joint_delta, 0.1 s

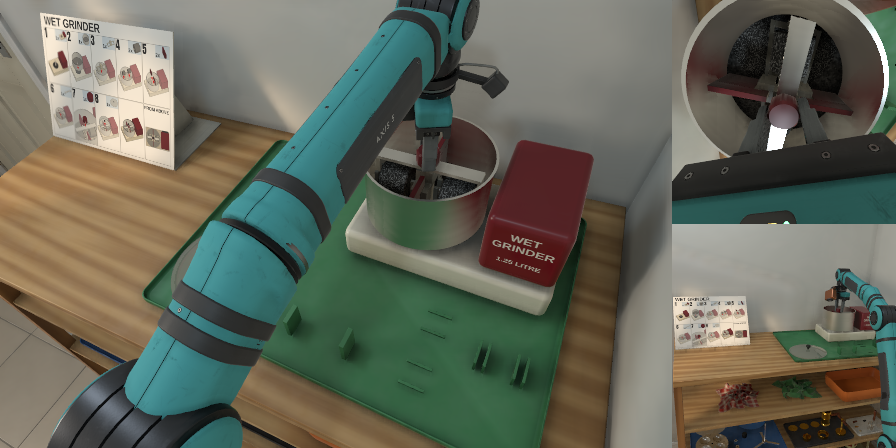R joints -10 22 59 0 98 -119, 857 136 193, 1 0 -100, -78 -63 0, 35. Base. Camera 383 -163 667, 44 50 -75, 67 -74 -10

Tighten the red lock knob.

R501499502503500849465 B500500500
